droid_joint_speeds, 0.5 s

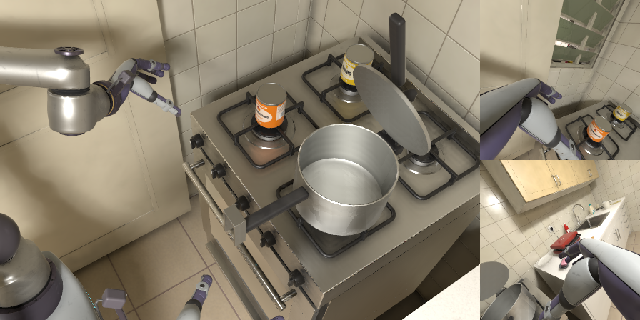R joints -42 -23 127 95 -60 -28, 368 -224 308, 83 37 -42, 43 -90 6, 106, tips 16 -12 136, 28 115 137, 6 116 138, -18 116 134. L joints -27 -2 107 104 -65 -37, 465 255 271, 74 -14 -66, -19 -98 0, 106, tips 17 10 136, 28 -112 138, 6 -113 138, -17 -113 134. Camera 252 -431 1023, 28 50 -82, 87 -49 0

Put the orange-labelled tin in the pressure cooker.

[0.00, 0.00, 0.00, 0.00, 0.00, 0.00, 0.00, 0.000, 0.000, 0.000, 0.000, 0.000, 0.000, 0.000, 0.000, 0.000, 0.000, 0.000, 0.000, 0.44, 0.49, -0.56, 0.13, 0.44, -0.88, 0.07, 0.000, -0.003, 0.000, -0.001, 0.004, -0.002, 0.000, 0.004, 0.000, 0.000, 0.002, 0.000]
